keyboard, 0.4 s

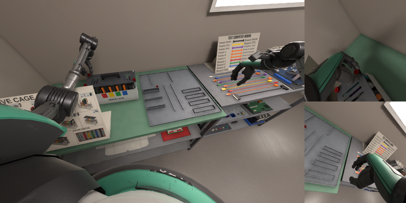R 433 335 418, 1 100 -1, 2 1 100, 28, tips 15 25 124, 24 68 125, 7 68 125, -10 40 66, -21 39 60. L -418 386 561, -1 100 1, 100 1 1, 13, tips 15 -30 124, 24 -58 126, 6 -59 127, -10 -40 66, -22 -39 60. Base. Head 17 49. Camera 571, -1 77 64, 100 1 0

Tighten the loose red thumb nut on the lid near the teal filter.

L> d1 s1 e37 x13 thumb 0 -5 -1 index -1 2 -1 middle 0 1 -2 ring 0 0 -1 little 0 0 -1
